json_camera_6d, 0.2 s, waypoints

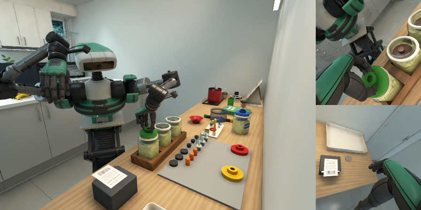R -342 -32 585, 1 96 27, 29 26 -92, 96, tips 15 -12 123, 21 106 124, 4 106 125, -13 107 122, -28 104 102. L -46 113 769, 1 96 27, 59 21 -78, 33, tips 16 -22 124, 24 -71 125, 6 -71 125, -10 -43 56, -22 -42 51. Base. Camera 491, -1 -96 -27
{"right": {"position": [-0.342, -0.032, 0.585], "rotation": [0.956, -0.085, 0.280, 0.293, 0.256, -0.921], "gripper": 0.096, "thumb": [0.015, -0.012, 0.123], "index": [0.021, 0.106, 0.124], "middle": [0.004, 0.106, 0.125], "ring": [-0.013, 0.107, 0.122], "little": [-0.028, 0.104, 0.102]}, "left": {"position": [-0.046, 0.113, 0.769], "rotation": [0.809, -0.166, 0.563, 0.587, 0.211, -0.781], "gripper": 0.033, "thumb": [0.016, -0.022, 0.124], "index": [0.024, -0.071, 0.125], "middle": [0.006, -0.071, 0.125], "ring": [-0.010, -0.043, 0.056], "little": [-0.022, -0.042, 0.051]}, "base": [0.000, 0.000, 0.000]}

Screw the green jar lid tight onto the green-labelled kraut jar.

{"right": {"position": [-0.342, -0.032, 0.585], "rotation": [0.956, -0.086, 0.280, 0.293, 0.256, -0.921], "gripper": 0.096, "thumb": [0.015, -0.012, 0.123], "index": [0.021, 0.106, 0.124], "middle": [0.004, 0.106, 0.125], "ring": [-0.013, 0.107, 0.122], "little": [-0.028, 0.104, 0.102]}, "left": {"position": [-0.046, 0.114, 0.768], "rotation": [0.753, -0.181, 0.633, 0.658, 0.192, -0.728], "gripper": 0.038, "thumb": [0.015, -0.018, 0.124], "index": [0.023, -0.074, 0.125], "middle": [0.006, -0.074, 0.125], "ring": [-0.010, -0.043, 0.056], "little": [-0.021, -0.041, 0.051]}, "base": [0.000, 0.000, 0.000]}
